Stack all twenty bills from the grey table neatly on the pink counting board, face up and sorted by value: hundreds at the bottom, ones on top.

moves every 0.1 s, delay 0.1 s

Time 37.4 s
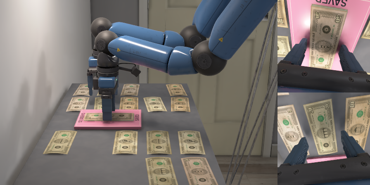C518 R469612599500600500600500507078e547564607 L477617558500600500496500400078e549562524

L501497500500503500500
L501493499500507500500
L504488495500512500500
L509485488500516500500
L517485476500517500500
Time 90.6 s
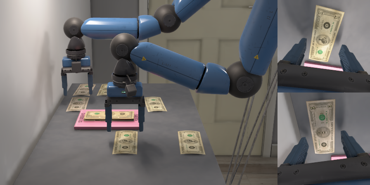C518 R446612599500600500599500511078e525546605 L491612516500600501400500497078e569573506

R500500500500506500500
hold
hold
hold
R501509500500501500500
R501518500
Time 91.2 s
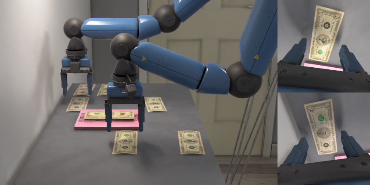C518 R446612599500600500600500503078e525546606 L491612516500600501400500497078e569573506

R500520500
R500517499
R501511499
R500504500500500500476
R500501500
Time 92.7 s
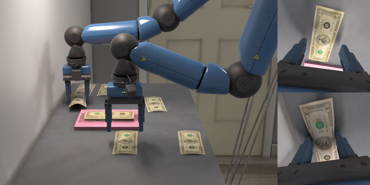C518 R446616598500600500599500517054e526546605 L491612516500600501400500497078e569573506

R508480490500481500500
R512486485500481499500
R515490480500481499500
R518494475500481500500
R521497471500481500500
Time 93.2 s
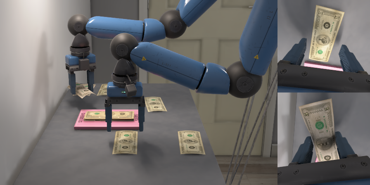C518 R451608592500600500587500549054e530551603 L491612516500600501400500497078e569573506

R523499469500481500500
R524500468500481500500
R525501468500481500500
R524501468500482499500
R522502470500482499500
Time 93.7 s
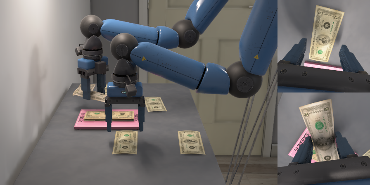C518 R464607574499600500563500577054e541558596 L492612516500600501400500497078e569573506

R521502473499481500500
R518503477499481500500
R514502481500481500500
R510501486500481500500
R507501491500482500500
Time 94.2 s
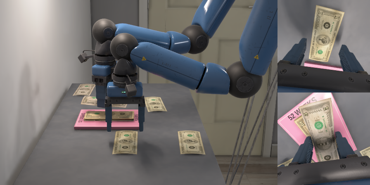C518 R475608560500600500531500595054e548562592 L492612516500600501400500497078e569573506

R504501495500485500500
R502500498500488499500
R500500499500493499500
R500500500
hold
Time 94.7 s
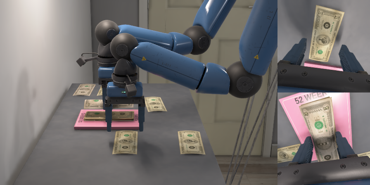C518 R477609558500600500506500600054e548562591 L492612516500600501400500497078e569573506

hold
R500506500
R500512500499499501500
R500513500
R500511500500500500524
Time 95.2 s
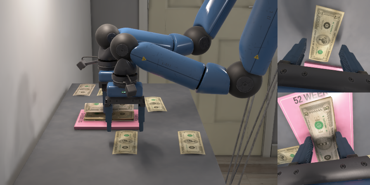C518 R477613558500600500505500600054e549562591 L492612516500600501400500497078e569573506

R500507500
R500503500
hold
hold
hold
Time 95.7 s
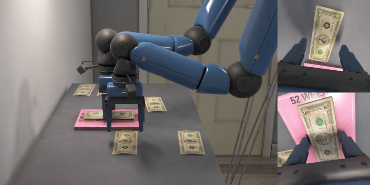C518 R477615558500600500505500600078e549562591 L492612516500600501400500497078e569573506

hold
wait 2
R500497500500503500500
R500494501500508500500
R501490505500513500500
R502487511500517500500
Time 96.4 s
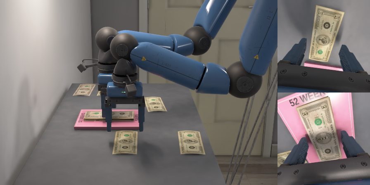C518 R477613558500600500514500599078e549562591 L491612516500600501400500497078e569573506

R504488521500519500500
R507489533500519500500
R508491542500519500500
R509494548500519500500
R509497550500519499500
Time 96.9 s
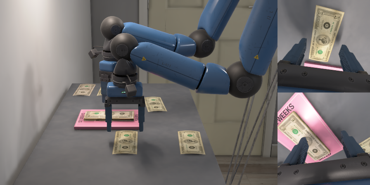C518 R480608575499600499548501588078e554566598 L492612516500600501400500497078e569573506

R509499550501519499500
R509500550501519500500
R509501551500518500500
R509502551500518500500
R509503550501519500500
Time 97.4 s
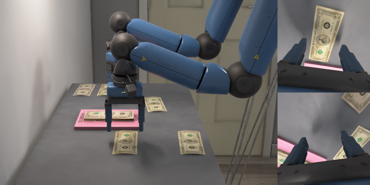C518 R485607604500600499577501564078e561570608 L492612516500600501400500497078e569573506

R510505550501519499500
R509506550501519500500
R509507549501519500500
R509506547500519500500
R507505540500519500500
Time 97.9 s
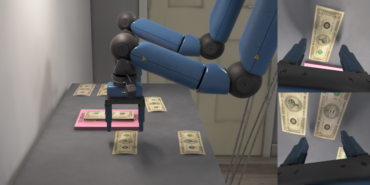C518 R490611634500600499596500528078e566572617 L492612516500600501400500497078e569573506

R505504530501518500500
R503502518501515500500
R501500508501512500500
hold
R500500500500502500500
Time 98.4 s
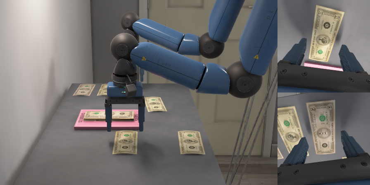C518 R492612643500600500600500503078e566572620 L492612516500600501400500497078e569573506

hold
hold
R500509500500503500500
R501518500500505500500
R501520500500505500500
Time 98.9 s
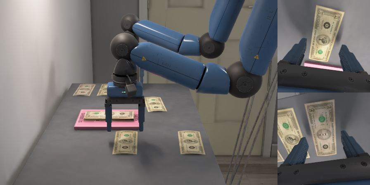C518 R492615643500600500600500499078e566572620 L492612516500600501400500497078e569573506

R500517500500505500500
R500511500
R500504500500501500476
R501501500
R501501500
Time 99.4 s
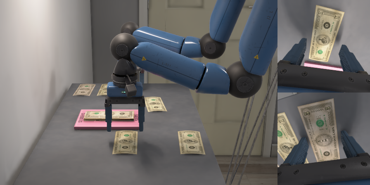C518 R492621643500600500600500494078e567572619 L492612516500600501400500497078e569573506

hold
hold
hold
R500497500500496500500
R500491499500491500500
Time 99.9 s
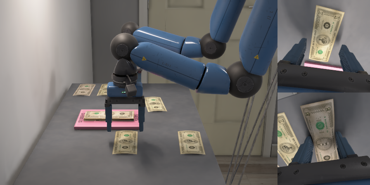C518 R492621643500600500600500495054e568572619 L492612516500600501400500497078e569573506

R499483495500487500500
R498477489500483500500
R496477478500481500500
R494480467500481500500
R492484458500481500500
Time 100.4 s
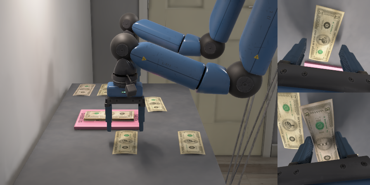C518 R491611636500600500597500524054e566572618 L492612516500600501400500497078e569573506

R491489453500481500500
R491494450499481500500
R491497449499481500500
R492499450500481500500
R492500450500481500500
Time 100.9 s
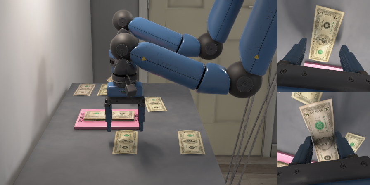C518 R486607609500600500581500558054e563571611 L492612516500600501400500497078e569573506

R491501450499482500500
R491501450499482500500
R490501449500481500500
R491502449500481500500
R491502451499481500500
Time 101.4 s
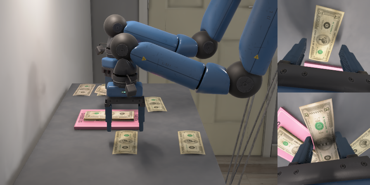C518 R481608580500600501555499584054e557568602 L492612516500600501400500497078e569573506

R491502454499481500500
R493501461499481500500
R495500470499482500500
R497500482500485500500
R499500492500488501500
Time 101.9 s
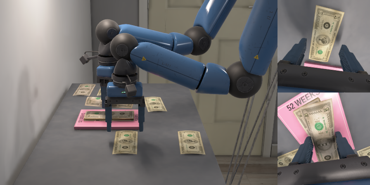C518 R477609559500600500522500598054e549563592 L491612516500600501400500497078e569573506

R500500497499493501500
hold
hold
R500505501500497500500
R499512501500494500500
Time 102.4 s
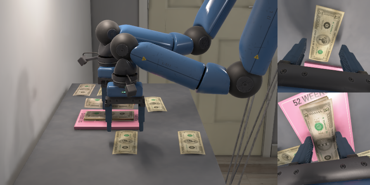C518 R477609558500600500513500599054e549562591 L492612516500600501400500497078e569573506

R500514500500494500500
R500511500500496500524
R500507500500498500500
R500503500500499500500
hold
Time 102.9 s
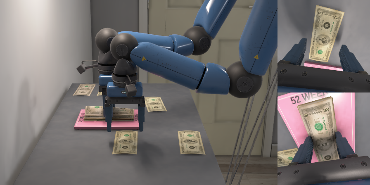C518 R477615558500600500505500600054e549562591 L492612516500600501400500497078e569573506

hold
hold
hold
hold
hold
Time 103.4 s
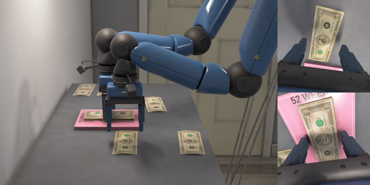C518 R477615558500600500504500600078e549562591 L492612516500600501400500497078e569573506

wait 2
R500497500500504500500
R500494501500508500500
R499490505500513500500
R497488511500517500500
R492488522500519500500
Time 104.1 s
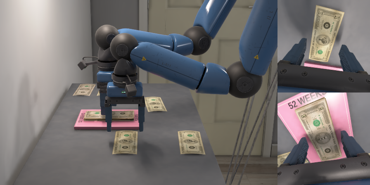C518 R476611560500600500523500597078e549562592 L492612516500600501400500497078e569573506

R488489533500519500500
R485491542500519500500
R483494548500519500500
R482497550500519500500
R482498551500519500500
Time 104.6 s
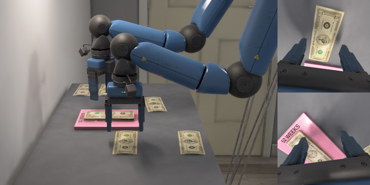C518 R467607584500600499557501582078e545562601 L492612516500600501400500497078e569573506

R482499551501519500500
R482501550501518500500
R482502551500518500500
R482503551500519500500
R482504550501519500500
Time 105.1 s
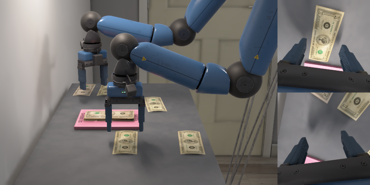C518 R458608609500600499581500559078e538558610 L492612516500600501400500497078e569573506

R482505550501519500500
R482506550500519500500
R483506547500519501500
R487505539501519501500
R490503530501518500500
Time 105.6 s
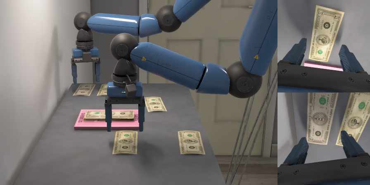C518 R448611636500600499597500525078e527548622 L491612516500600501400500497078e569573506

R493501518501515500500
R496500508500512501500
R499500503500507501500
hold
hold
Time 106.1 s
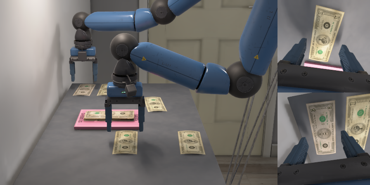C518 R445612644500600500600500503078e523541627 L492612516500600501400500497078e569573506

hold
hold
R501510499500503500500
R501519498500505500500
R500520499500505500500
R500517500500505500500
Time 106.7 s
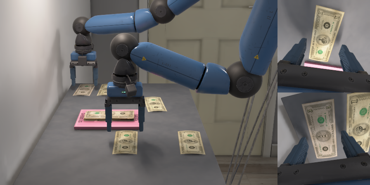C518 R446619643500600500600500498078e521539627 L492612516500600501400500497078e569573506

R501511500
R500504500500501500476
hold
R500501500
hold
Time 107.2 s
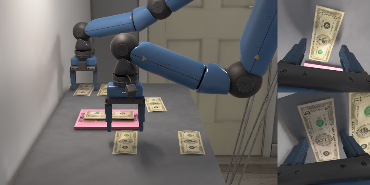C518 R446621643500600500600500495072e520537627 L492612516500600501400500497078e569573506

hold
hold
R501497500500496500500
R501492499500491500500
R502483495500487500500
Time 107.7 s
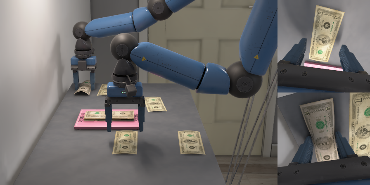C518 R446621643500600500600500499054e520538627 L491612516500600501400500497078e569573506

R504476489500483500500
R509476478500481500500
R512480467500481500500
R515485457500481499500
R517489451500481499500
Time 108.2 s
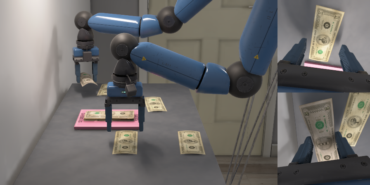C518 R451609629500600500593500536054e530551619 L492612516500600501400500497078e569573506

R519494449500481500500
R519498449500481500500
R519500449499481499500
R518500449499481499500
R518501449500481500500
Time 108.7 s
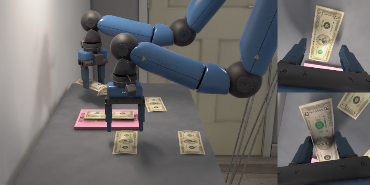C518 R460607603500600500577500564054e539558609 L492612516500600501400500497078e569573506

R518501449500481500500
R519502450499481499500
R518502450499481500500
R518502451500481500500
R517502453500481500500
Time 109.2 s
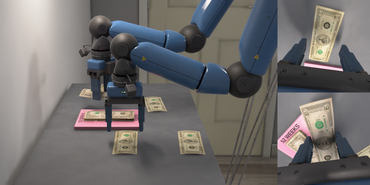C518 R471608575500600500548500588054e546562599 L492612516500600501400500497078e569573506

R514502460499481500500
R511501470499482500500
R506500482500485500500
R503500492500488499500
R501500497
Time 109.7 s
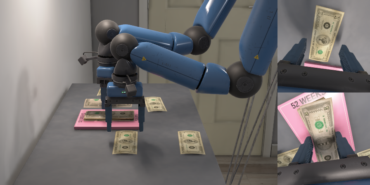C518 R477609558500600501516499599054e549562591 L492612516500600501400500497078e569573506

R500500499499498500500
hold
hold
R501505501500498500500 L500509500499501500500
R501511501500495500500 L500519500499502500500
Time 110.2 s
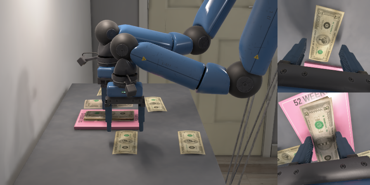C518 R477609558500600500512500599054e549562591 L491613516500600500400500497078e569573506

R500513501500494500500 L500521500500502500500
R500511500500495500500 L500517500500502500500
R500507500 L500510500
R500503500500499500524 L500504500500500500476
L500502500
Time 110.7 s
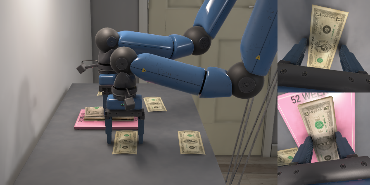C518 R477615558501600500504500600054e549562591 L491622516500600500400500500078e570573506

R500500500
hold
hold
hold
R500498500500504500500 L500497500500496500500
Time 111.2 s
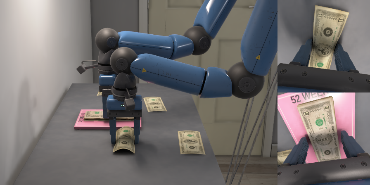C518 R477615558500600500504500600078e549562591 L491622516500600500400500500055e570573506

R500494500500508501500 L500491500500492500500
R501490501500513501500 L500482502500487500500
R503487503500517500500 L499476503500483500500
R506487506500518499500 L498476506500481500500
R510489510500518499500 L497479510500481500500
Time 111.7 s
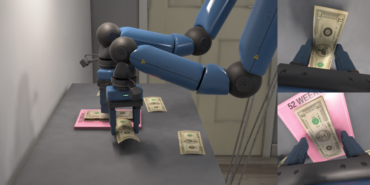C518 R478609559500600500529500596078e550563592 L491612518500600500404500473054e568572507

R514492515501518500500 L495484516500481500500
R518494520501518500500 L493489521500481500500
R523497525500518500500 L492493525500481500500
R527499528500518500500 L491497529500481500500
R529500531500518500500 L489499531500482500500
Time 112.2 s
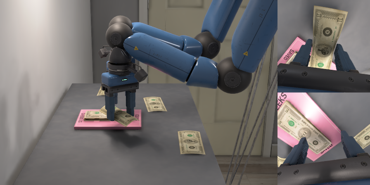C518 R488607569500600500558500581078e558568597 L487607528500600500418500443054e563571510

R529501532500518500500 L489499532500482500500
R530504532500518499500 L489500532501481500500
R530506531500518499500 L489501532501480500500
R528506529501518500500 L490502530500481500500
R525505527501518500500 L491502528500481501500
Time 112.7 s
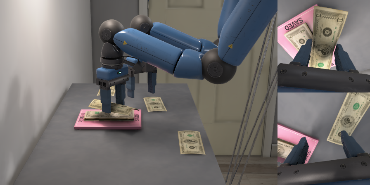C518 R504609587500600500583500556078e576574607 L481607546501600500444500417054e554566518

R522505523500518499500 L492502524501481501500
R518506519500518499500 L493502519501481500500
R512505513500518500500 L496502514500481500500
R508504509500517500500 L497501509500482500500
R505502505501515500500 L498500505500485500500
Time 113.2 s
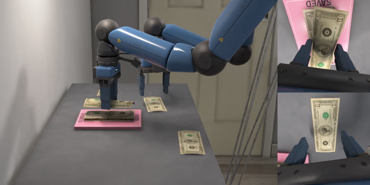C518 R514612598500600499598500521078e590576611 L477609557500600500481500402054e549562524

R502501502501511500500 L499500502500488500500
R500500500500506500500 L500500500501493500500
R500500500
hold
hold
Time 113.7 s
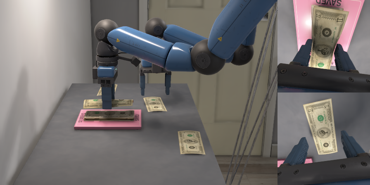C518 R515612599500600500600500510078e591576611 L477609558500600500492500400054e548562524

R501509500 L501506500499499500500
R501518500 L501512500499498500500
R500520500 L500513500500497500500
R500518500 L500511500
R500511500 L500507500
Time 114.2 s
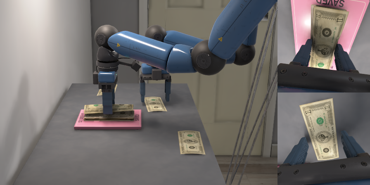C518 R515620599500600500600500510078e592576611 L477614558500600500496500400054e549562524

R500504500500500500476 L500503500500500501524
R500502500
L500500500
hold
hold
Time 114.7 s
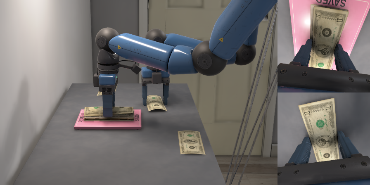C518 R515621599500600500599500510057e593576611 L477615558499600500496500400059e549562524

L500500500
hold
hold
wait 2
R500496500500497500500 L500497500500503499500
R500491500500493500500 L501494500500508499500
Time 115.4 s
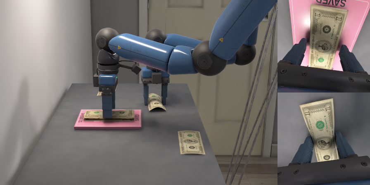C518 R515621599500600500599500511054e593576611 L477615558500600500495500400078e549562524

R499483499500488500500 L502490498500513500500
R498478497500483500500 L506487496500517500500
R495478493500482500500 L512487492500519500500
R491482489500482500500 L519489487500519500500
R486489485500482500500 L526491481500519500500
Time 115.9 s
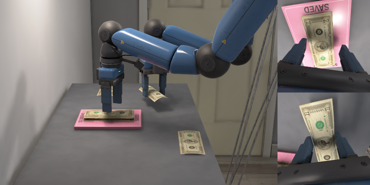C518 R513611597500600500593500537054e589576611 L481609555500600500466500406078e551564523

R481495480500482500500 L533494477500519500500
R477495475500482500500 L537499474500519500500
R474494472500482500500 L539502472500519499500
R472495470500482500500 L541505472500519499500
R471495468500482500500 L540507473500519500500
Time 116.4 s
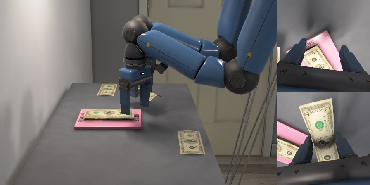C518 R501608584500600500574500568054e575574606 L500607542500600501434500425078e569572513

R471496468500482500500 L540507472499518500500
R471498469499482500500 L540505472499518499500
R472500470499482500500 L540503472500519499500
R474501472500482501500 L539502473500519500500
R479502477500482501500 L536503475499519500500
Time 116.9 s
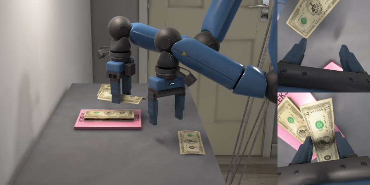C518 R485607566501600500546499589054e558568597 L523610526500600501412500453078e593576503

R483502482499482500500 L532504478499519500500
R487502487499482500500 L524504483500519500500
R492501491500483501500 L517503489500519499500
R496501496500485501500 L510502494499516499500
R498500498500488500500 L504502497499512500500
